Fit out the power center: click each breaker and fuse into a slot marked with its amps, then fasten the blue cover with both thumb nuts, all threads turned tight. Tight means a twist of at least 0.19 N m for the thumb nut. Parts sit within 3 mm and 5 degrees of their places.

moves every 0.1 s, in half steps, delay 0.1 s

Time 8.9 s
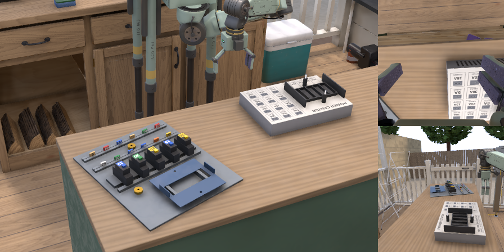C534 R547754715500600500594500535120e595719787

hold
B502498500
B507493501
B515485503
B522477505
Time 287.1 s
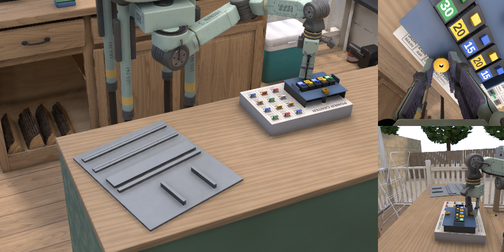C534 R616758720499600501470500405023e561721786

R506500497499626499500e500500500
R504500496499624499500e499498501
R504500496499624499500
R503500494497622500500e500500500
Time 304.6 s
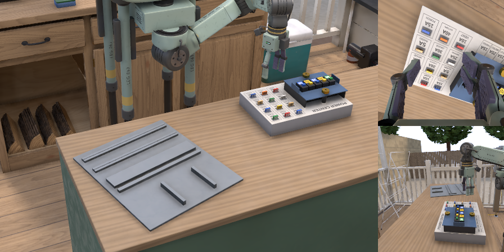C534 R580744698500600500567500574070e560713780

hold
hold
hold
hold
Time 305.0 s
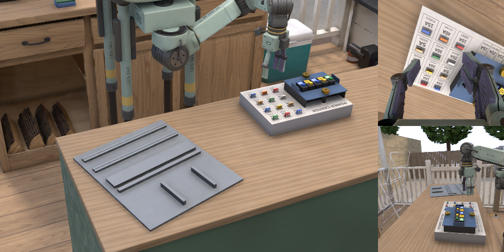C534 R580744698500600500567500574070e560713780

done
